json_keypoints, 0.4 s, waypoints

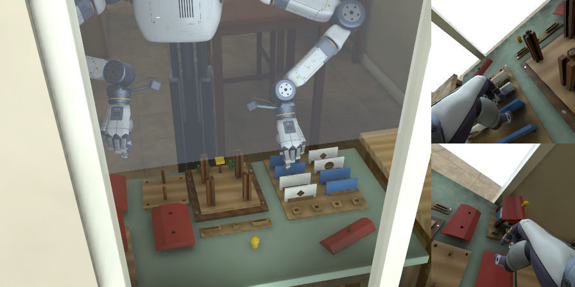R 547 -108 200, 0 0 -100, 100 0 0, 11, tips 15 28 125, 15 65 125, 6 43 74, -10 40 66, -21 39 59. L 407 350 63, -1 0 -100, -97 -24 1, 14, tips 15 -27 124, 15 -69 125, 6 -43 74, -10 -40 66, -21 -39 60. Base. Camera 1729 257 1066, -81 -8 -57, -6 100 -4
{"right": {"points": [547.5, -107.7, 320.2, 531.9, -107.6, 200.3, 563.0, -107.6, 200.2], "thumb": [15.4, 28.1, 124.6], "index": [15.1, 65.1, 125.4], "middle": [6.4, 43.4, 73.7], "ring": [-9.6, 40.1, 65.8], "little": [-21.1, 38.5, 59.4]}, "left": {"points": [407.9, 349.9, 183.2, 390.3, 345.4, 63.3, 423.7, 353.7, 63.0], "thumb": [15.2, -26.5, 124.4], "index": [15.3, -68.7, 125.1], "middle": [5.8, -43.2, 74.1], "ring": [-9.7, -40.0, 66.1], "little": [-21.5, -38.9, 59.6]}, "base": [0.0, 0.0, 0.000]}

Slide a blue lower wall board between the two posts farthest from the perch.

{"right": {"points": [547.7, -107.5, 319.9, 532.1, -107.5, 199.9, 563.1, -107.5, 199.9], "thumb": [15.3, 28.2, 124.6], "index": [15.3, 64.9, 125.4], "middle": [6.3, 43.5, 73.4], "ring": [-9.6, 40.1, 65.9], "little": [-20.6, 38.6, 58.6]}, "left": {"points": [408.3, 350.0, 168.0, 395.1, 346.6, 48.1, 420.0, 352.8, 48.0], "thumb": [14.9, -31.9, 124.4], "index": [15.4, -61.9, 125.2], "middle": [6.8, -43.2, 74.1], "ring": [-10.7, -40.0, 66.1], "little": [-21.1, -39.1, 59.4]}}
